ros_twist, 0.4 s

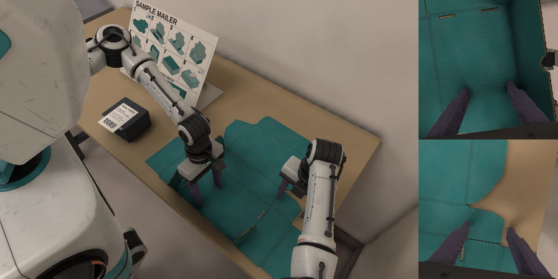R 557 -224 29, -1 6 -100, 14 -99 -6, 72. L 398 -40 16, 3 -17 -99, -99 -15 0, 72. Base. Camera 144 -365 790, 39 49 -78, 78 -62 0

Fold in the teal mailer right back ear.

right_twist: {linear: {x: -0.007, y: 0.016, z: -0.041}, angular: {x: 0.00, y: 0.00, z: 0.00}}
right_gripper: {position: 0.072}
left_twist: {linear: {x: 0.000, y: 0.000, z: 0.000}, angular: {x: 0.00, y: 0.00, z: 0.00}}
left_gripper: {position: 0.072}
cmd_vel: {linear: {x: 0.000, y: 0.000}, angular: {z: 0.000}}
